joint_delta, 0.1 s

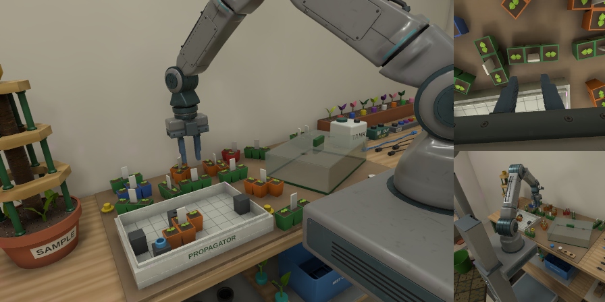R joints -26 46 -1 86 1 47 29, 592 247 914, 1 0 -100, -8 -100 0, 31. Torso joints 557. Camera -148 527 1206, 83 -45 -34, -50 -86 -7

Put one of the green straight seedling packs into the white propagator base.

R517526500466500509485500
